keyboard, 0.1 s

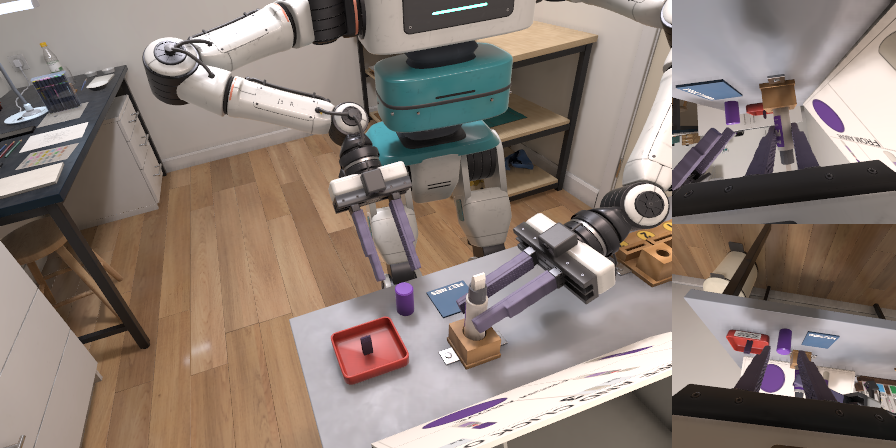R 32 470 504, 21 70 -68, 96 0 29, 50. L 125 458 387, -89 33 -32, 34 0 -94, 27. Base. Camera 540, -9 59 80, 99 14 0

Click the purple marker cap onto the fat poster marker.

L> x27
